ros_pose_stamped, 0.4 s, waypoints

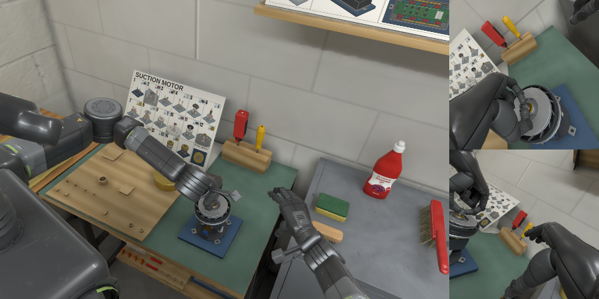R 554 -190 152, 34 55 -76, 50 58 64, 96, tips 15 -12 123, 21 106 124, 4 106 125, -13 107 122, -28 104 102. L 478 -19 134, 4 1 -100, -94 -32 -5, 3, tips 17 -34 106, 20 -57 108, 6 -45 62, -10 -43 56, -22 -42 51. Base. Camera -24 -387 868, 63 43 -64, 61 -79 7
right_pose: {position: {x: 0.5537, y: -0.1898, z: 0.1523}, orientation: {x: 0.311, y: 0.885, z: 0.337, w: 0.075}}
right_gripper: {position: 0.0960}
right_thumb: {thumb_x: 0.0149, thumb_y: -0.0121, thumb_z: 0.1231}
right_index: {index_x: 0.0211, index_y: 0.1057, index_z: 0.1242}
right_middle: {middle_x: 0.0040, middle_y: 0.1063, middle_z: 0.1253}
right_ring: {ring_x: -0.0125, ring_y: 0.1067, ring_z: 0.1216}
right_little: {little_x: -0.0281, little_y: 0.1044, little_z: 0.1022}
left_pose: {position: {x: 0.4776, y: -0.0186, z: 0.1337}, orientation: {x: -0.814, y: 0.581, z: -0.015, w: 0.017}}
left_gripper: {position: 0.0027}
left_thumb: {thumb_x: 0.0174, thumb_y: -0.0336, thumb_z: 0.1065}
left_index: {index_x: 0.0199, index_y: -0.0571, index_z: 0.1078}
left_middle: {middle_x: 0.0064, middle_y: -0.0453, middle_z: 0.0624}
left_ring: {ring_x: -0.0104, ring_y: -0.0430, ring_z: 0.0558}
left_little: {little_x: -0.0219, little_y: -0.0415, little_z: 0.0507}
base: {forward: 0.0000, left: 0.0000, turn_left: 0.000}

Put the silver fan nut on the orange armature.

right_pose: {position: {x: 0.5537, y: -0.1892, z: 0.1523}, orientation: {x: 0.304, y: 0.888, z: 0.336, w: 0.072}}
right_thumb: {thumb_x: 0.0149, thumb_y: -0.0120, thumb_z: 0.1231}
right_ring: {ring_x: -0.0126, ring_y: 0.1067, ring_z: 0.1216}
left_pose: {position: {x: 0.4759, y: -0.0190, z: 0.1335}, orientation: {x: -0.875, y: 0.483, z: -0.009, w: 0.022}}
left_gripper: {position: 0.0000}
left_thumb: {thumb_x: 0.0183, thumb_y: -0.0404, thumb_z: 0.1040}
left_index: {index_x: 0.0201, index_y: -0.0495, index_z: 0.1035}
left_middle: {middle_x: 0.0065, middle_y: -0.0450, middle_z: 0.0626}
left_ring: {ring_x: -0.0102, ring_y: -0.0424, ring_z: 0.0560}
left_little: {little_x: -0.0212, little_y: -0.0410, little_z: 0.0515}
base: {forward: -0.0001, left: 0.0001, turn_left: 0.000}
